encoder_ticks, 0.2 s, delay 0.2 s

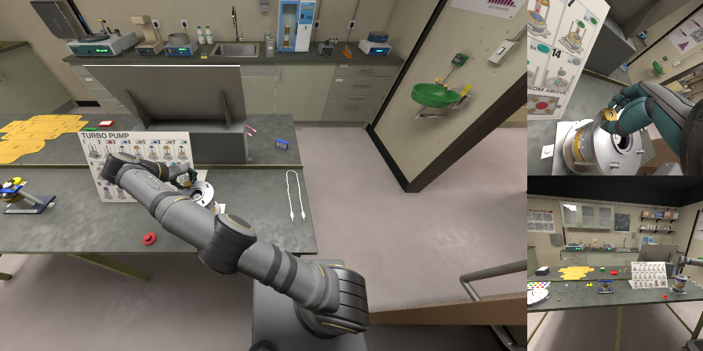R joints -77 58 -36 38 -10 93 95, 390 428 198, 4 -3 -100, 76 -65 5, 24, tips 13 21 104, 20 57 105, 5 57 105. Torso joints 570. Base. Head 0 50. Camera 16 160 687, 64 0 -77, 0 -100 0
1174,2712,1638,2479,1939,3111,3127,24,13,21,104,20,57,105,5,57,105,570,0,0,2048,2049,2617

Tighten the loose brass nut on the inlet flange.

1072,2459,1658,2902,1828,2696,2876,32,14,16,104,20,60,105,5,61,105,570,0,0,2048,2049,2617
